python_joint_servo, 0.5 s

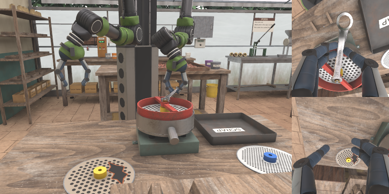R joints 59 -18 121 -29 -75 -133, 196 -513 1032, 0 0 -100, 27 96 0, 50, tips 0 -34 146, 12 33 147, -12 33 147. L joints -61 5 88 -38 -93 -92, 337 -113 972, -3 -2 -100, 87 49 -3, 11, tips 0 14 145, 12 -13 145, -12 -14 146. Torso joints 843. Base. Camera 1016 -774 1189, -78 57 -26, 59 81 0
right.servo_j([1.029, -0.323, 2.116, -0.508, -1.302, -2.313])
right.gripper.move(0.050)
right.move_thumb(0.000, -0.034, 0.146)
right.move_index(0.012, 0.033, 0.147)
right.move_middle(-0.012, 0.033, 0.147)
left.servo_j([-1.067, 0.091, 1.539, -0.668, -1.622, -1.598])
left.gripper.move(0.011)
left.move_thumb(0.000, 0.014, 0.145)
left.move_index(0.012, -0.013, 0.145)
left.move_middle(-0.012, -0.014, 0.146)
torso.move(0.843)
base.move(0.000, 0.000, 0.000)

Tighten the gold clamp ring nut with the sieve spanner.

left.servo_j([-1.056, 0.098, 1.531, -0.669, -1.590, -1.620])
left.gripper.move(0.000)
left.move_thumb(0.000, -0.009, 0.134)
left.move_index(0.012, 0.002, 0.139)
left.move_middle(-0.012, 0.008, 0.134)
